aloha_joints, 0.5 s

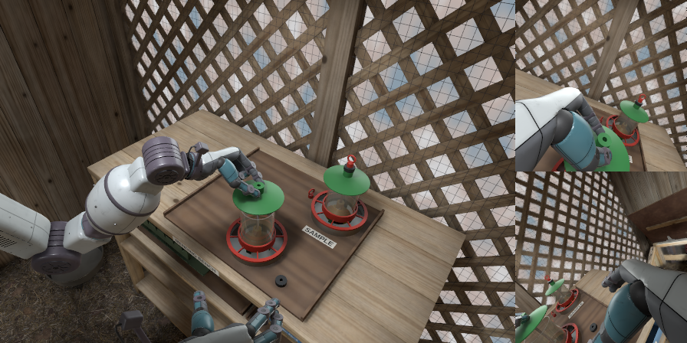R joints 61 58 -74 131 3 -47 141, 604 -46 225, 33 82 -47, 93 -38 0, 119, tips 21 -14 152, 30 130 154, 6 130 155. L joints 26 12 -4 123 -8 -84 85, 715 257 235, 68 -36 -64, -45 -89 2, 12, tips 22 -34 153, 24 -76 155, 9 -56 78. Torso joints 554. Base. Camera 554 -372 823, 19 74 -64, 97 -24 2
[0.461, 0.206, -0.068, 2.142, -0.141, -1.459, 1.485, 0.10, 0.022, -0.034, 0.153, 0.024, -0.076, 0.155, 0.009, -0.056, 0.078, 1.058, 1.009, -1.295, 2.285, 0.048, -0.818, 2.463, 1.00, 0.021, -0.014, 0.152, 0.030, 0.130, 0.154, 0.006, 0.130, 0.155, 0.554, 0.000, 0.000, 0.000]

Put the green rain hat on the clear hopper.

[0.439, 0.202, -0.067, 2.133, -0.147, -1.430, 1.490, 0.00, 0.023, -0.051, 0.148, 0.027, -0.058, 0.149, 0.009, -0.055, 0.079, 1.058, 1.009, -1.295, 2.285, 0.048, -0.817, 2.463, 1.00, 0.021, -0.014, 0.152, 0.030, 0.130, 0.154, 0.006, 0.130, 0.155, 0.554, 0.000, 0.000, 0.000]
